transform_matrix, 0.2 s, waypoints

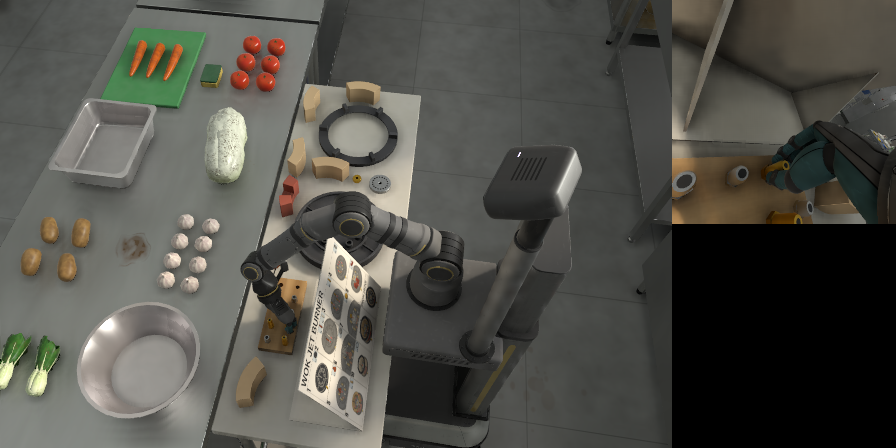R 442 137 50, 0 0 -100, -71 70 0, 8, tips 13 26 105, 18 48 106, 3 46 107. Base. Camera 181 781 1560, 10 -55 -83, -99 -16 -1
matrix: -0.701 -0.714 0.004 0.442 -0.714 0.701 0.000 0.137 -0.003 -0.003 -1.000 0.050; gripper: 0.008; thumb: 0.013 0.026 0.105; index: 0.018 0.048 0.106; middle: 0.003 0.046 0.107
base: 0.000 0.000 0.000

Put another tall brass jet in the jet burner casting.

matrix: -0.700 -0.714 0.004 0.442 -0.714 0.700 -0.001 0.137 -0.002 -0.003 -1.000 0.051; gripper: 0.000; thumb: 0.013 0.035 0.102; index: 0.017 0.042 0.104; middle: 0.004 0.045 0.104
